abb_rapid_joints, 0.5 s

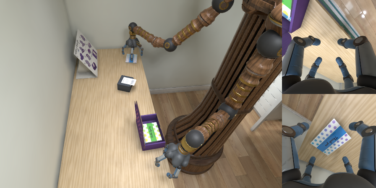R joints 20 32 36 68 -18 -95 -42, 585 -681 69, 0 0 -100, 98 -20 0, 163, tips 0 -92 179, 92 0 179, 0 91 179, -91 0 179. L joints 3 0 30 113 10 -98 -33, 539 480 127, 31 0 -95, -95 4 -31, 82, tips 0 51 179, 50 0 179, 0 -51 179, -50 0 179. Torso joints 561. Base. Camera 787 828 1107, -14 -67 -73, -99 16 5
T_ROB_R: MoveAbsJ [20.0,32.3,36.2,68.0,-18.3,-94.5,-41.8], vmax, fine, tool0;
T_ROB_R: g_MoveTo 163.2;
T_ROB_R: Set_thumb [0.0,-91.8,178.9];
T_ROB_R: Set_index [92.0,0.1,178.7];
T_ROB_R: Set_middle [0.2,91.1,178.8];
T_ROB_R: Set_ring [-91.3,0.0,178.9];
T_ROB_L: MoveAbsJ [3.4,0.3,29.8,113.2,9.8,-97.9,-32.7], vmax, fine, tool0;
T_ROB_L: g_MoveTo 81.9;
T_ROB_L: Set_thumb [0.0,50.7,179.0];
T_ROB_L: Set_index [50.3,-0.1,178.7];
T_ROB_L: Set_middle [0.1,-50.8,179.0];
T_ROB_L: Set_ring [-50.4,-0.3,179.0];
Set_torso [560.5];
Set_base [0.0,0.0,0.0];

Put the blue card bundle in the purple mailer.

T_ROB_R: MoveAbsJ [20.9,32.2,36.0,63.6,-18.1,-90.5,-41.6], vmax, fine, tool0;
T_ROB_R: g_MoveTo 163.7;
T_ROB_R: Set_thumb [0.0,-92.0,178.8];
T_ROB_R: Set_index [92.0,0.1,178.8];
T_ROB_R: Set_middle [0.2,90.9,178.7];
T_ROB_R: Set_ring [-91.1,0.0,178.8];
T_ROB_L: g_MoveTo 82.3;
T_ROB_L: Set_thumb [0.0,50.3,179.2];
T_ROB_L: Set_index [50.9,0.0,178.9];
T_ROB_L: Set_middle [0.1,-51.2,179.0];
T_ROB_L: Set_ring [-50.8,-0.3,179.1];
